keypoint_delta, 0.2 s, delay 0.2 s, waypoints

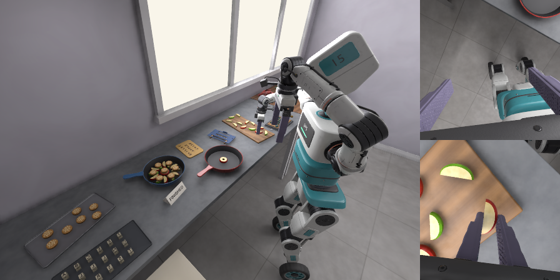R 373 790 1253, -1 100 0, -22 -1 -98, 22. L 281 424 684, 0 100 0, 13 0 99, 128. Base. Camera 1718, 0 57 82, 100 0 0

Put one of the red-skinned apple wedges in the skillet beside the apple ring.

R495494498501500494503500503 L500500500 B500500500
